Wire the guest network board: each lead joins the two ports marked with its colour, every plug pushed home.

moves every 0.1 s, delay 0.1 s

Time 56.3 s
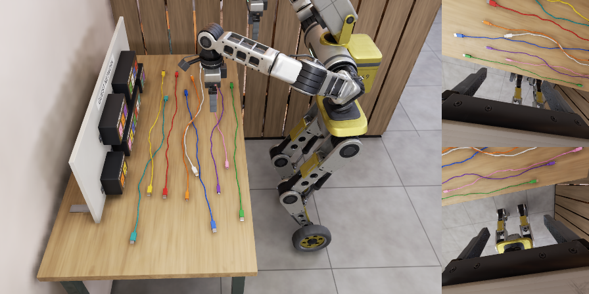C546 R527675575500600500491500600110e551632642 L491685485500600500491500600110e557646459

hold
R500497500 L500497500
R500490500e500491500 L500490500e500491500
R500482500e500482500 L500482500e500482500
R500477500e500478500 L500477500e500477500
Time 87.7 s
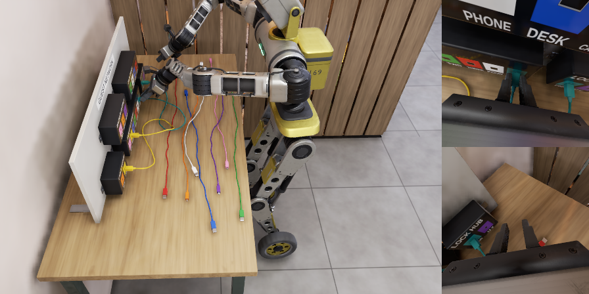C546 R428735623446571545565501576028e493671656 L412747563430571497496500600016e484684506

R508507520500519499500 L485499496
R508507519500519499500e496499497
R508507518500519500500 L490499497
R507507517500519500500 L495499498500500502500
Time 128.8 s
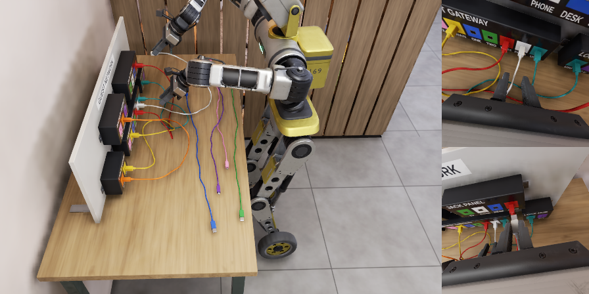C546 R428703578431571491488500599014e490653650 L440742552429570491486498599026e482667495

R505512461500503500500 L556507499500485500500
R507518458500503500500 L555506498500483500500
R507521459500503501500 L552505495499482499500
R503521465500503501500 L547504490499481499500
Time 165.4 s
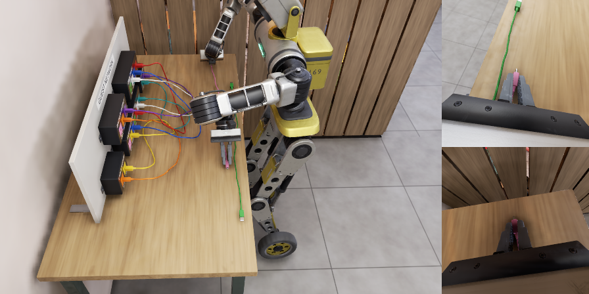C546 R482758656491571570599500512011e517680670 L504758479507571430400500491011e488676461

R501494499 L500494501
R501488498 L499489502
R500481497 L499481503
R499477493 L498476503
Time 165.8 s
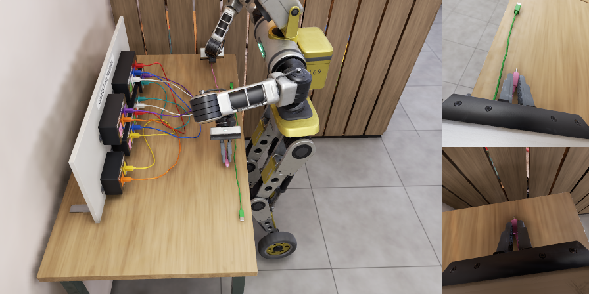C546 R482753655491571570599500512011e520679671 L504753480507571430400500491011e488673460

R499478484500498500500 L495476500500502500500
R497482474500496500500 L491478496500504500500
R495485465501494500500e467500489 L486480493500505500500
R493488459501493500500 L483481490500506500500
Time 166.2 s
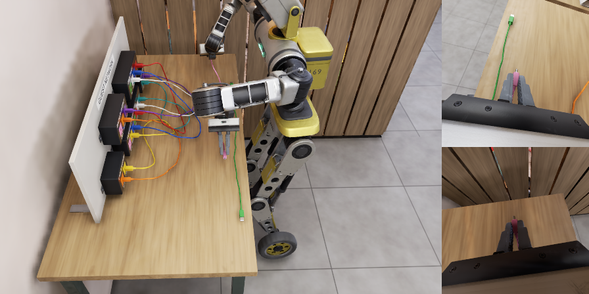C546 R482745644487571569598500518011e513678668 L500743478503571430400500495011e490665457

R492490454500491500500 L480483488500508500500
R492492450499490500500e448499469 L478484486499510500500e510479489
R492493448500489500500e442491458 L477485485499511500500
R492493447500487500500e444487449 L476486485500511500500
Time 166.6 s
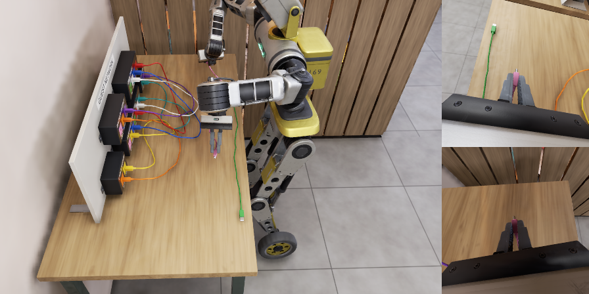C546 R478741623477571567595500532011e491677654 L491736472493571429400500510011e494656452

R492493445500486499500e451489445 L475487484500511501500
R492493444500486499500 L475488484500512501500
R493493444499485500500e465477435 L475488485500513500500
R493494444499484500500e472465428 L475489486500514500500
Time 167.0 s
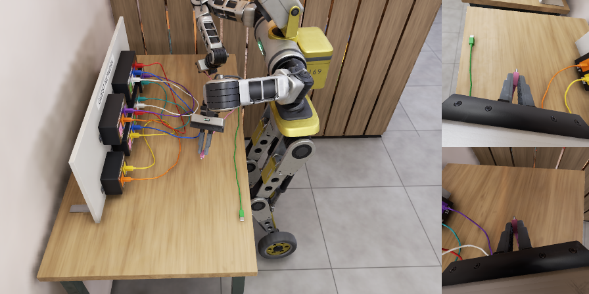C546 R475737596461570559584500555011e472671628 L478730465479571432404500530011e502650445

R493492444500484500500e482462430 L476489487500515500500
R494492444500484500500e493465432 L477490488500515500500e519500480
R495492444500483500500e502465435 L478490489500515500500e520508476
R496491443500482499500e506475445 L480491490500515501500e521510477
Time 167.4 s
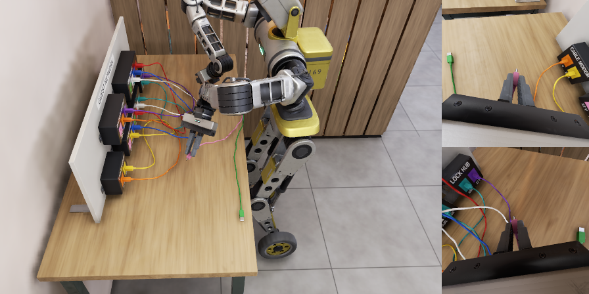C546 R473734572448570549568500574011e468656598 L469725459465571439413500550011e510650436

R496491443499482500500e507487457 L481491491500515501500e521510479
R497491444499483500500 L482492493500515500500e522511479
R497491443499483500500 L484492493500515500500e522513481
R497491442500482500500 L486493494500515500500e523514481
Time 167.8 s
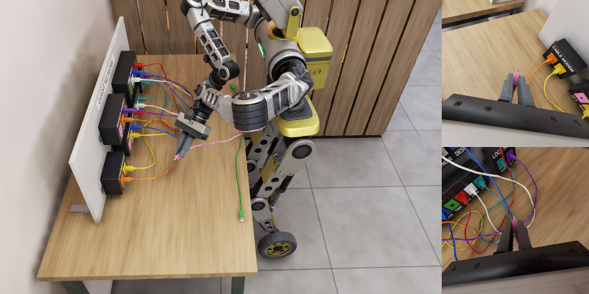C546 R472730547438571533547500588011e472652581 L461722456452571448427500568011e519654427

R497491442500482500500 L487493496500515500500e522513484
R496492443499483500500 L488493497500516500500e523515485
R495494444499484500500e508504478 L489494497500515501500e522513486
R492496446499484500500e506509481 L491495497500515501500
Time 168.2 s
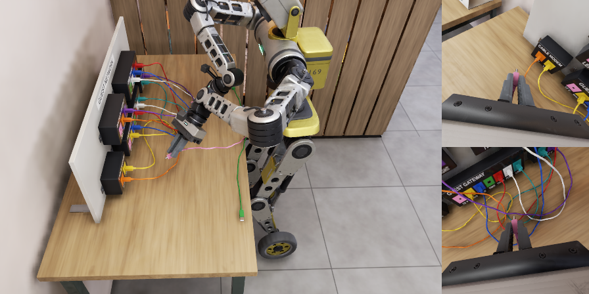C546 R471727525432571519526500597011e476652569 L457719454442571459442500581011e529660421

R489500450498485500500 L491494499500515500500
R484504455498486501500 L492494500500514500500
R478510462499487501500 L493495500500513500500
R472516470499490500500e495523498 L494496501500513500500
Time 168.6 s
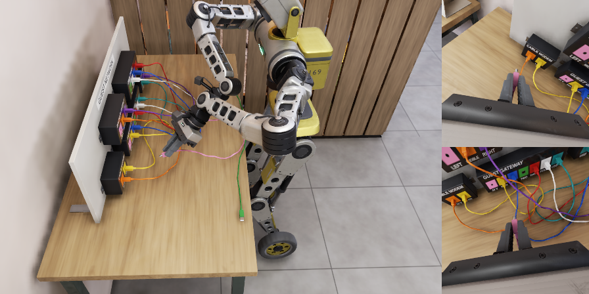C546 R463729503429570502503501600011e479656562 L453717454434571474463500593011e537662418

R465522479499492499500e491530503 L494497502500513500500
R458527487500494500500e490535507 L494498504500512500500
R455530492501496500500e493534506 L494498504500511500500e508505497
R453530496501498500500 L495498504500510500500e506507498
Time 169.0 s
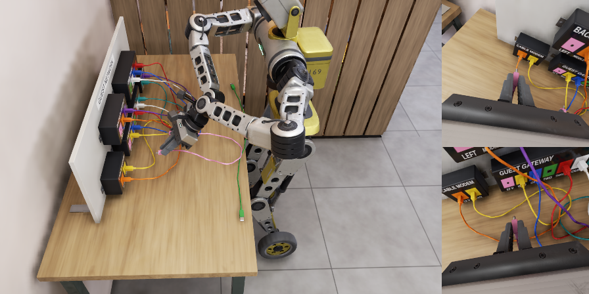C546 R448739497430571497496501600011e475670563 L451716455431571485478500598011e542664417

R452526497e499527501 L495498504500509500500e505505498
R455520498e500527501 L495498504500508500500
R460512500500500500500e501520500 L496499504500507500500
R467504501e501513500 L497499503500506500500
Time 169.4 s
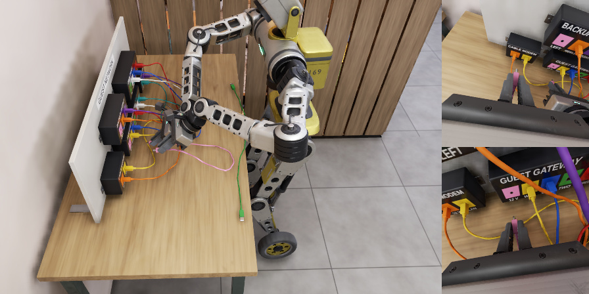C546 R429747495430571497495500600011e476680563 L449715457429571493490500600011e543665416

R476501502e501506499 L497500503500505500500
R485501502e501502498 L498500502500503500500
R493500501e500503499
Re500501500
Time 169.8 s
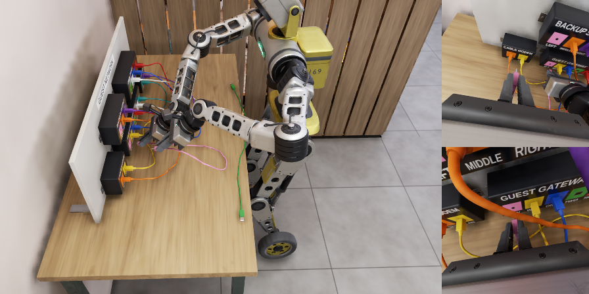C546 R422747495430571497495500600011e476682563 L448715458429571497495500600011e543665416

hold
R500500500
hold
R498500500
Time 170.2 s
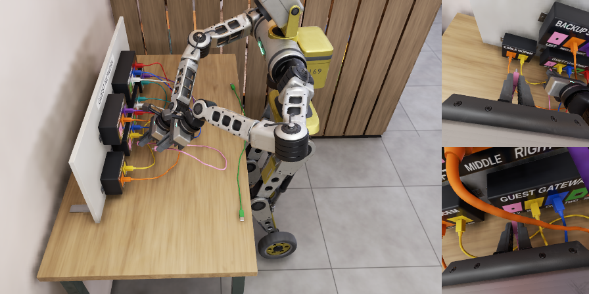C546 R422747496430571497495500600011e476682563 L448715458429571497495500600011e543665416

R494500500500500501500
R492501500
R492501500
R493500500
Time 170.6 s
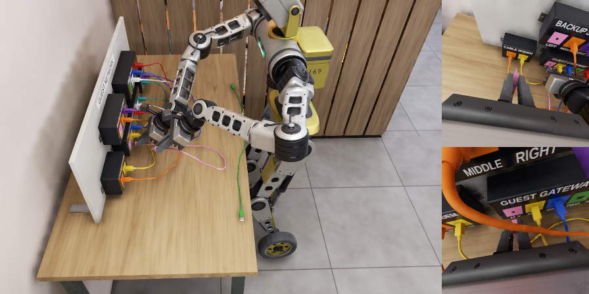C546 R418748496429570497495500600011e477683562 L448715458429571497495500600011e543665416

R493500500
R493500500
R493500501500500501500
R491499502
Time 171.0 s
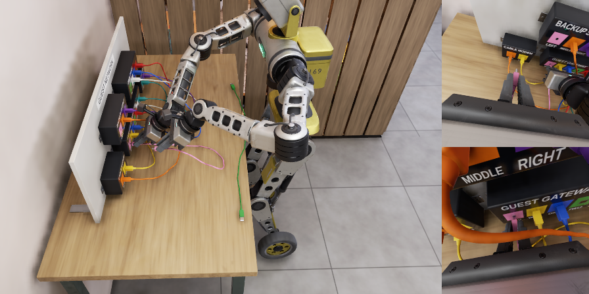C546 R417748495429570497495500600011e477683561 L448715458429571497495500600011e543665416

R487499502
R485499502500500502500
R486500502
R485500503500500503500
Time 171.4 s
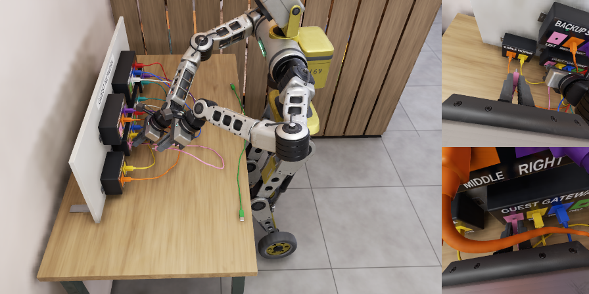C546 R415747495429570497495500600011e478684560 L448715458429570497495500600011e543665416

R486500502
R489500502
R493500501500500501500
R496500501
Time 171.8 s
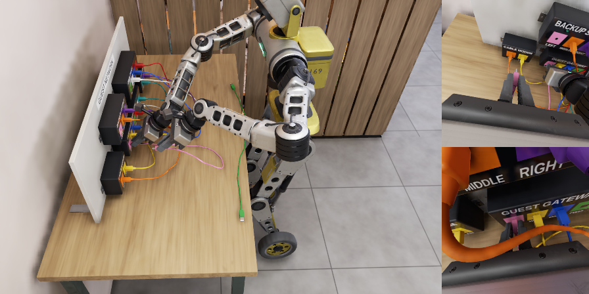C546 R415747495429570497495500600011e478684560 L448715458429571497495500600011e543665416

R498500500
R499500500500500500500
hold
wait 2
R500501500500500500512 L499498500
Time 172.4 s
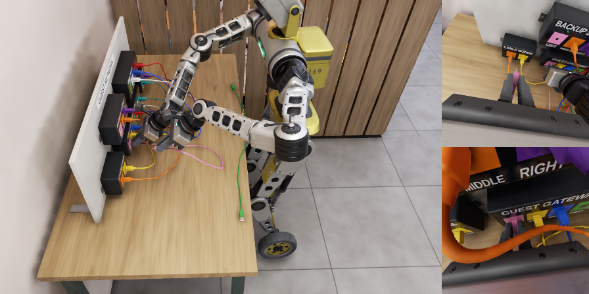C546 R415747495429570497495500600011e478684560 L448715458429571497495500600011e543665416

L498496501500501500500
L497494502500502500500
R501499500 L496494502500502500500
R504497500 L495493503500502500500
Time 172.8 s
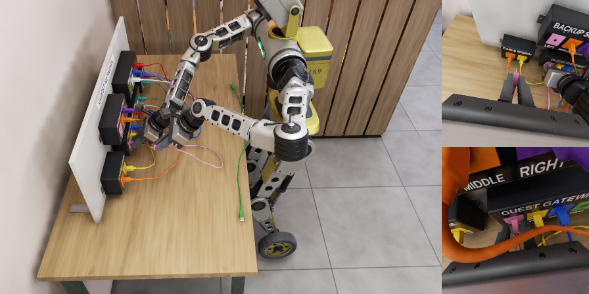C546 R415748495429570497495500600023e478684560 L447713458429571498497500600011e543664416

R508494501 L495493505500502500500
R514488501 L494493507500502500500
R521484501 L493494509
R533488502 L492495512500501500500
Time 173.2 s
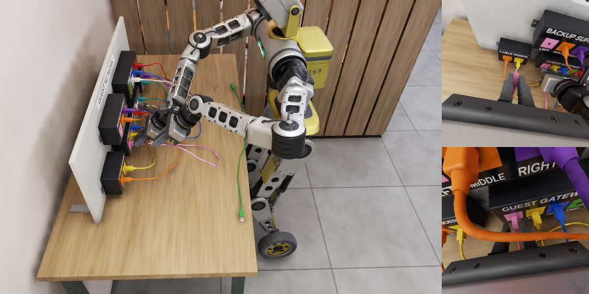C546 R421743496429570497495500600023e476679563 L444710461429571500500500600011e539662417

R544495503499499501500 L492497515
R551500504 L491500518
R553503506499499500504 L490502521
R555505506499499500500 L489506525500498500500
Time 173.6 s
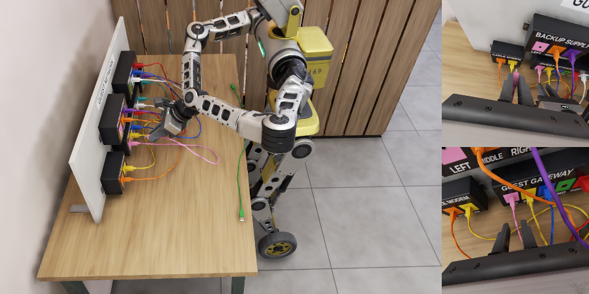C546 R442742498428570494494501600027e474674566 L440710469429571500500500600011e531659420

R554505506 L489510528500497500500
R551503507500502499500e504505492 L486512527500497500500
R545501509500504498500 L483513523500497500500e469497520
R538499510500504498500 L476509514
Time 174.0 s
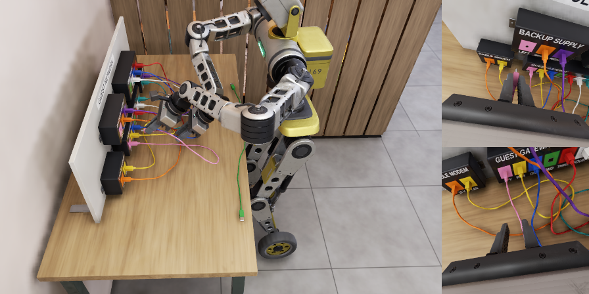C546 R462743501429570495495502600027e475675564 L434714479430571497496500600011e517658428

R531498512500505499500 L471502505
R524498512500505499500 L475500499
R517498510501505498500 L483500499
R509499506 L492499499
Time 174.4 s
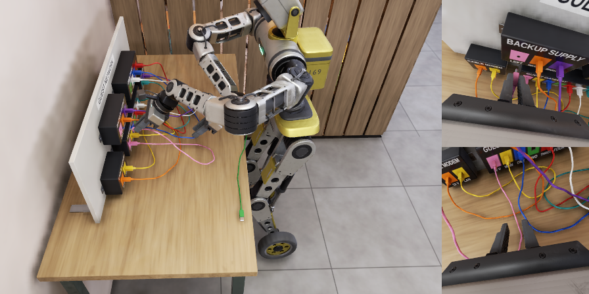C546 R475742507430571500503502600027e476676562 L423716481430571497495500600011e510658433

L497499500
hold
R500500500
R500500501500501500500 L500500500
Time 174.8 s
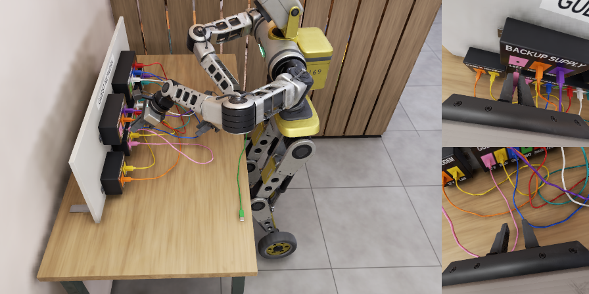C546 R475742507430572501504502600027e476676562 L422715481430571497495500600011e510658433

R501500503500502500500 L496500500
R502500507500503500500 L492500499500500501500
R503501511500505500500 L492500499
R504501514500507500500 L493500500
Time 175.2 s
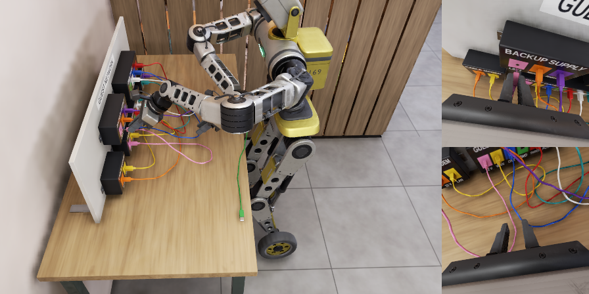C546 R476742510431572505508502600027e476676562 L420715480429570497495500600011e509658434

R505501517500509501500 L493500500
R506502520500510501500 L493500500
R506502522501511500500 L493500500
R507502525501513500500 L492500499500500501500
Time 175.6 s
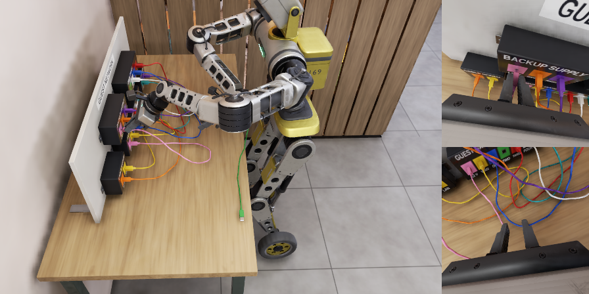C546 R479743518431571515523501597027e475678564 L417715480429570497495500600011e507658435

R507502527500514500500e498499504 L491500499
R508503528500515500500e499492501 L489500499500500502500
R508503530501517500500e499486500 L489500499
R508504532501517499500e499485501 L489500499
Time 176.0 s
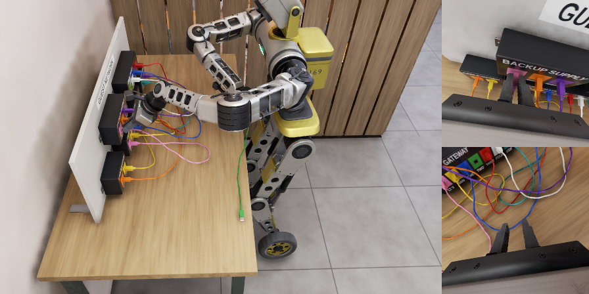C546 R483744531436571530544501590027e475676565 L416715480429570497496500600011e507659436

R508504534500518499500e499484503 L488500499e497499503
R508504536500519500500e498489505
R509504537501519499500e497491508 L492500499
R509504537501519499500e495494512 L496500499500500502500
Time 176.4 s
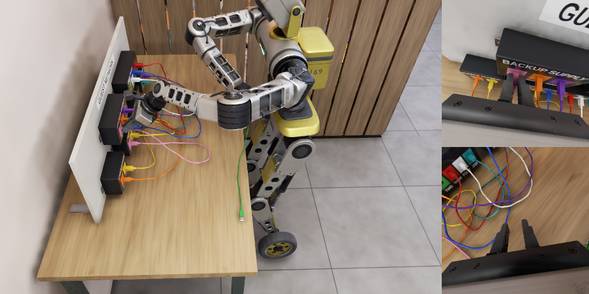C546 R487745546447571547567501574027e473670567 L416715480429571497496500600011e506658436

R510503537500519500500e493500517 L498500500500500501500
R511502537500519500500e494494516 L499500500
R512502535501518499500e496490513
R512501532501516499500
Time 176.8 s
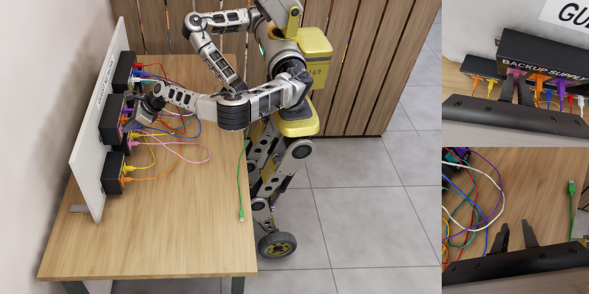C546 R491746562462571560585500553027e471668574 L416715480429570497496500600011e507658436

R511501527500513500500
R509501522500510500500
R505500512500506499500
hold
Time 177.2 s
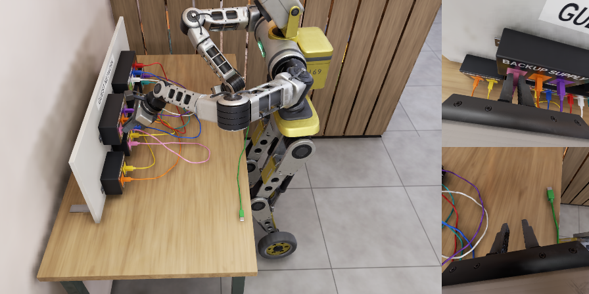C546 R495746572473571565592500539027e469668580 L416715480429570497496500600011e507658436

R500500500
hold
R500500500500500500503 L499500500500500500512
R500500501
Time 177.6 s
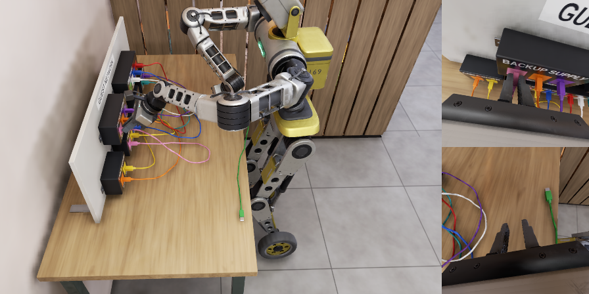C546 R495746572473571565592500539030e469668580 L416715480429570497496500600023e507658436

R500501502500501500500
R501501504 L501500500
R502500505500502500500 L502500500
R502500505500502500500 L504497500
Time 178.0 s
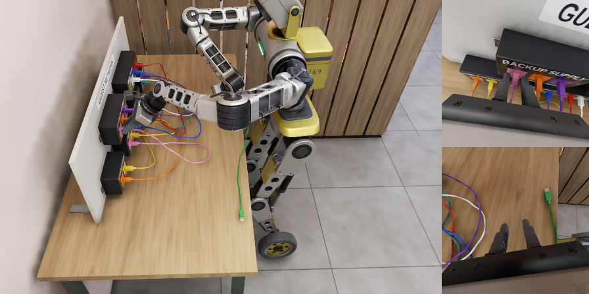C546 R496746574474571565593500537030e468668581 L416715480429570497496500600023e507658436

R501500506500502500500 L508494500
R502500507500502500500 L515488500
R502500507500503500500 L521485500500499500500
R503499506501503500500 L525487497500496500500
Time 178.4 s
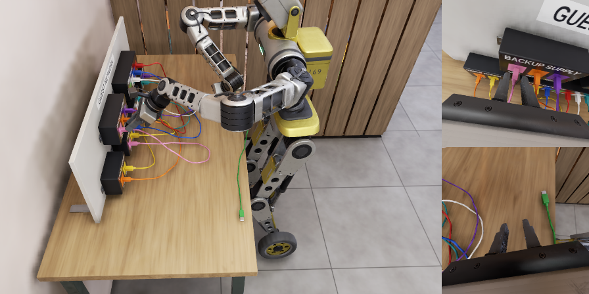C546 R496746576477571566594500533030e468668584 L423710480429570496494500600023e511656433

R503500507501502500500 L527493493500493500500
R503500507500502500500 L529498489500490500500
R503500507500503500500 L531502486500488500504
R502500507 L533507483500486500500
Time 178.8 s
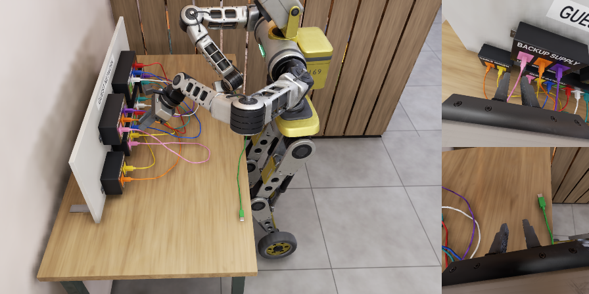C546 R497746579479571568595500530030e468668586 L436709476430570485479500598027e517656428

R502500507500502500500 L534511481500484499500
R502500507500502500500 L534514480500482499500
R502500507500503500500 L534516479500481499500e506503496
R502500507 L534518479500481500500
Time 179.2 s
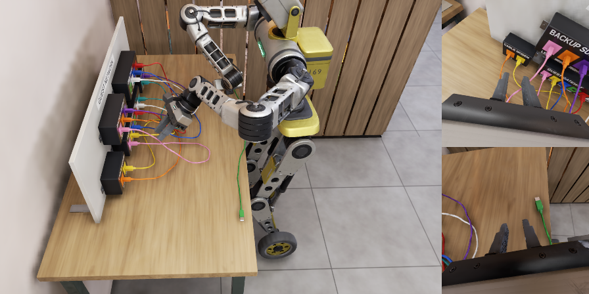C546 R498746582481571568596500527030e467668588 L450715468436570470457500590027e521658425

R502500507500502500500 L535519478500481500500
R502500507500502500500 L535522478500481499500
R503499507500502500500 L534522478500481499500
R503500507500502500500 L535522478500480500500
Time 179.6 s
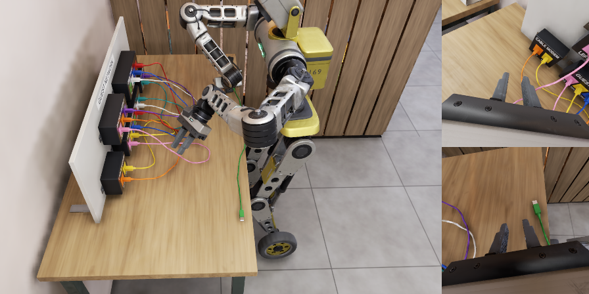C546 R499746585483571569597500524030e467668591 L465724459447571453433500574027e524662423

R504500507500503500500 L535522478500480500500
R505500507 L536523478500481499500
R506500507500502500500 L536522478500481499500
R507501506500502500500 L537521478500481500500
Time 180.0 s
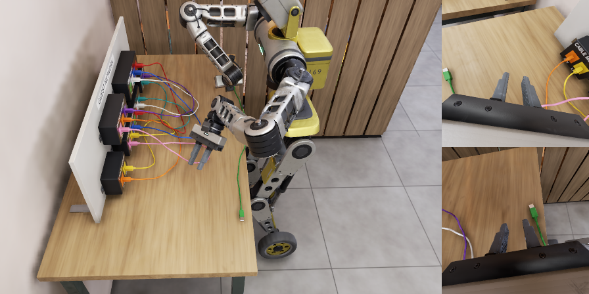C546 R501746588485571569598500521030e467668593 L481733449463571440415500552027e528668421

R509501506 L536520478500481500500
R510501506500501500500 L537519479500481499500e514508494
R511501506500501500500 L537518480500481499500
R511501507500502500500 L536516481500482500500
